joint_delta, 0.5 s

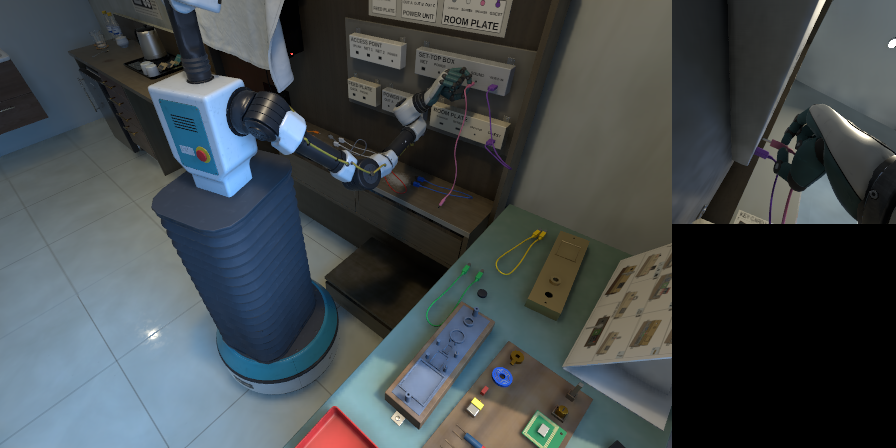R joints 30 33 70 -97 -75 88, 484 -595 1172, -1 -100 1, 1 1 100, 0, tips 18 35 106, 19 54 108, 7 45 62, -10 43 56, -22 42 51. Torso joints 333. Base. Camera -644 -772 1643, 62 39 -68, 47 -88 -7

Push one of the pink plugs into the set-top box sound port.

R501500499504512503501t501507496i501493496m500500500r500500500l500500500 B500500500
